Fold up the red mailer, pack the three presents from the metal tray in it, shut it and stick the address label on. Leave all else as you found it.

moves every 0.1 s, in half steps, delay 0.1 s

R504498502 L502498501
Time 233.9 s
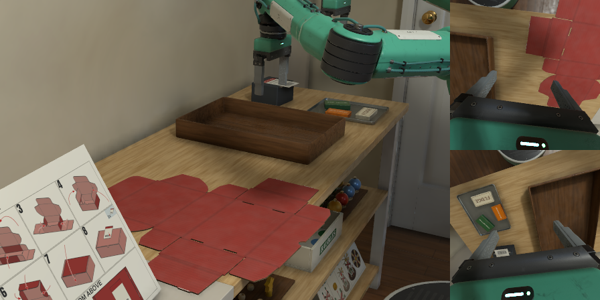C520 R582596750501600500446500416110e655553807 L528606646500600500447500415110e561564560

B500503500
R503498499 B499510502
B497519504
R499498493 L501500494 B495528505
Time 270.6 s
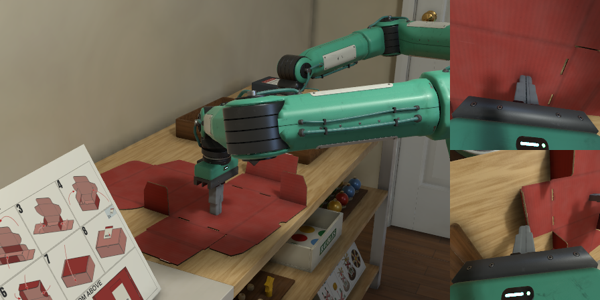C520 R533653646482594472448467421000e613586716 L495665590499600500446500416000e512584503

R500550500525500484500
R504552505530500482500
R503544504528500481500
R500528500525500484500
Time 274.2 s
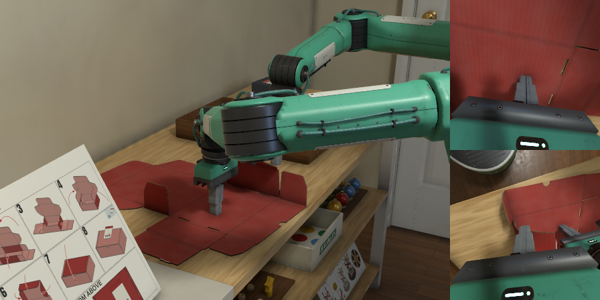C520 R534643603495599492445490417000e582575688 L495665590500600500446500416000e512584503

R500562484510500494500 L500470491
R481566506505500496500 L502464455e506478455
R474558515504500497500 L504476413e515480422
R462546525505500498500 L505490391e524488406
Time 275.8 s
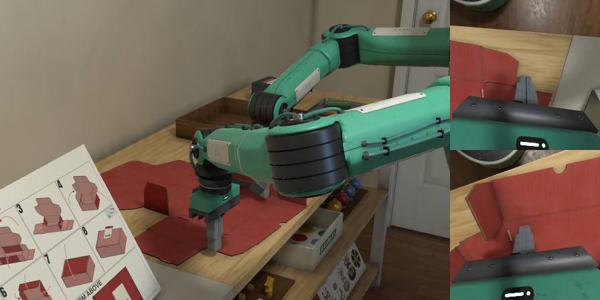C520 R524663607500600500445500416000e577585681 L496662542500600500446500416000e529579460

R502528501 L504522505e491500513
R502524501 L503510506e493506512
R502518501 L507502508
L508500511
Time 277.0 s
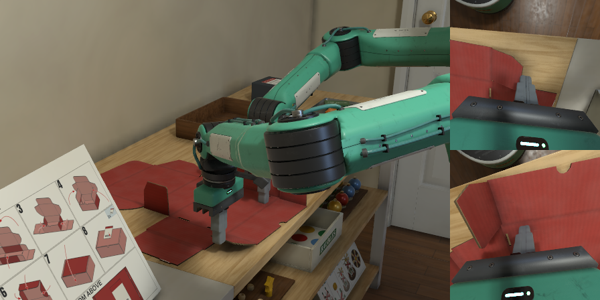C520 R524666607500600500446500416000e577586680 L498657545502600503446503416000e528578461

L519472531514500492500
L524480536514500492500
L526488539514500492500
L527498542514502492500e493500508
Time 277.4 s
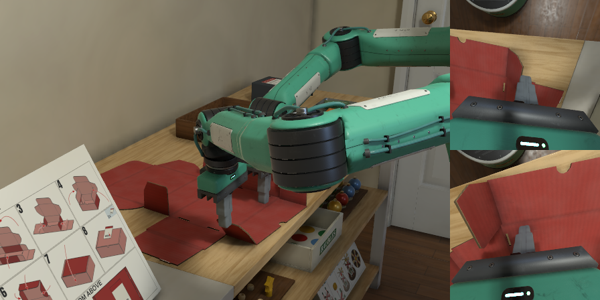C520 R524666607500600500446500416000e577586680 L502651551508599511446514417000e529577461

L525500538511500492500
L522498535511500492500
L522502535511500492500
L524508536510500494500
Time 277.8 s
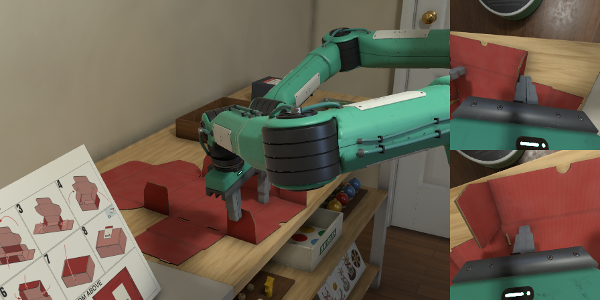C520 R524666607500600500446500416000e577587680 L507652560514597520447524419000e527578463

L525516534509500496500
L523522533510500494500
L521528532508500493500
L519534528507500495500
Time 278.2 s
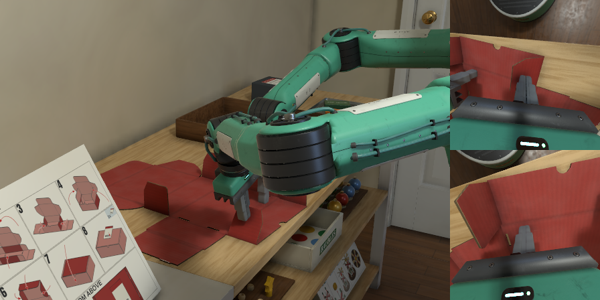C520 R524666607500600500446500416000e577587680 L512657567518595526448532420000e525582466

L515534522
L517530514
L532516495496500503500e501498498
L549502472494500503500
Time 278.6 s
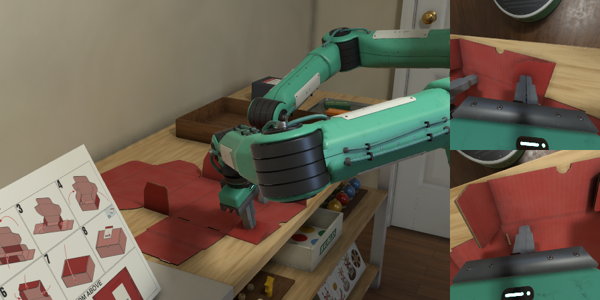C520 R524666607500600500446500416000e577586680 L516663569518595527448532421000e525584468

L559496459493500505500
R502514501500500500540 L555492453493500505500
R502492501500500500540 L528484449490500506500
R498470499501500503540 L496478448487500507500
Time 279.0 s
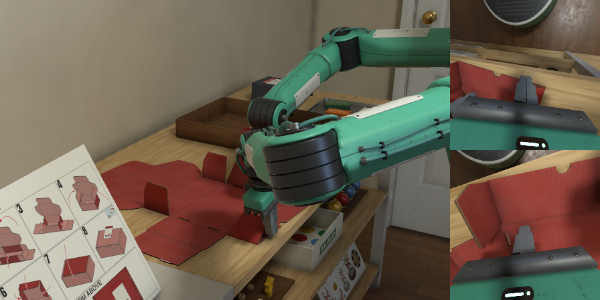C520 R525666607501600500446500416021e577586680 L526661559513597521447525419000e530582459

R480468487506500510540 L480480453490500506500
R463482475511500517540 L477488462
R455496469514500521540 L485496478
R455498473512500520530
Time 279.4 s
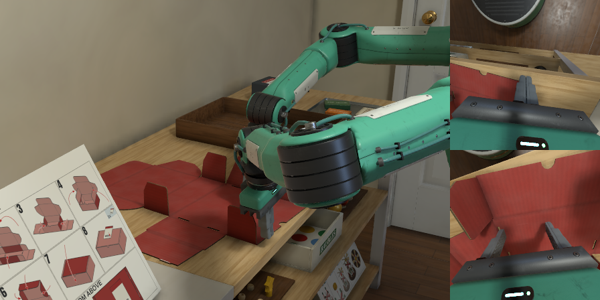C520 R517662602490599507446500416100e573582673 L522658551511598517447520418000e534580454

R474498486507500513500
hold
R504498502
hold
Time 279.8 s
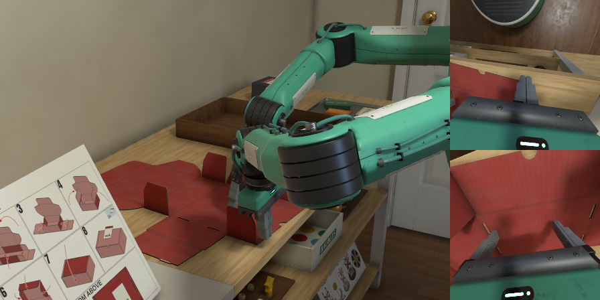C520 R513662601484598510446500416110e572581670 L522658551511598517447520418000e534580454

hold
hold
L502500501
R504500502 L501500503
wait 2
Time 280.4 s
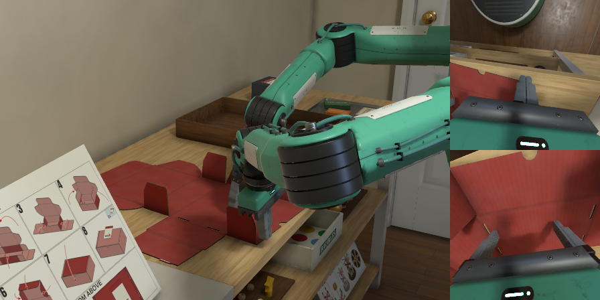C520 R514662600484598510446500416110e572582670 L522659551511598517447520418000e533580454

hold
R502516501502500501500 L499496502
R502532501 L495494504
R502536501 L491494509
R502530501 L487490511e490492510
